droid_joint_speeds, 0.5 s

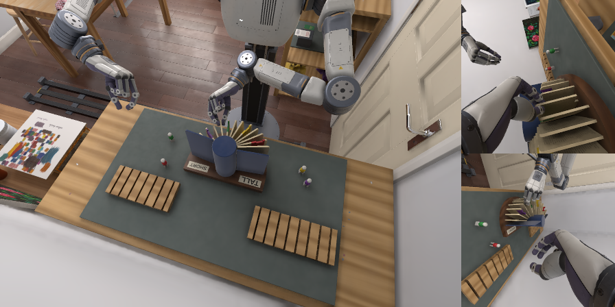R joints 97 71 -91 95 132 -56 -109, 584 -298 1150, 66 19 -73, -28 96 0, 16, tips 15 32 125, 24 62 125, 6 62 125, -10 40 66, -22 40 59. L joints 71 19 -102 126 -4 -87 26, 476 -38 1011, 81 27 -52, -35 93 -8, 0, tips 14 -39 125, 23 -53 126, 6 -55 125, -10 -43 56, -22 -42 51. Torso joints 756. Base. Camera 910 128 1678, -43 -13 -89, -27 96 -1

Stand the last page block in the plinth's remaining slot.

[0.00, 0.00, 0.00, 0.00, 0.00, 0.00, 0.00, 0.84, 0.000, 0.000, 0.000, 0.000, 0.000, 0.000, 0.000, 0.000, 0.000, 0.000, 0.000, 0.000, 0.000, 0.000, 0.000, -0.03, 0.00, -0.04, -0.03, -0.06, 0.01, 0.00, 1.00, -0.007, 0.042, 0.016, 0.004, -0.025, 0.009, 0.002, -0.020, 0.009, 0.000, 0.000, 0.000, 0.000, 0.000, 0.000, 0.000, 0.000, 0.000, 0.000]
